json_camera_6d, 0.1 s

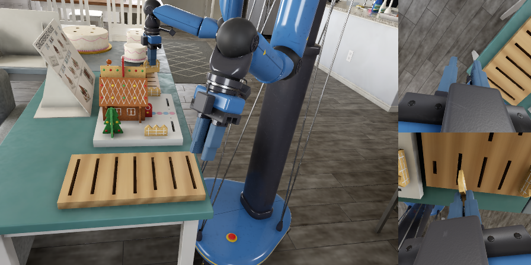R -211 -314 1337, -9 86 51, -48 -49 73, 7. L 7 37 600, -28 93 22, -63 -35 69, 26. Base. Camera 549, 9 -86 -50
{"right": {"position": [-0.211, -0.314, 1.337], "rotation": [-0.870, 0.179, -0.459, -0.484, -0.486, 0.728], "gripper": 0.007}, "left": {"position": [0.007, 0.037, 0.600], "rotation": [-0.722, -0.052, -0.690, -0.633, -0.353, 0.689], "gripper": 0.026}, "base": [0.000, 0.000, 0.000]}

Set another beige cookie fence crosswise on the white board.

{"right": {"position": [-0.192, -0.291, 1.291], "rotation": [-0.779, 0.260, -0.571, -0.621, -0.445, 0.645], "gripper": 0.008}, "left": {"position": [0.007, 0.037, 0.600], "rotation": [-0.722, -0.052, -0.690, -0.633, -0.353, 0.689], "gripper": 0.026}, "base": [0.000, 0.000, 0.000]}
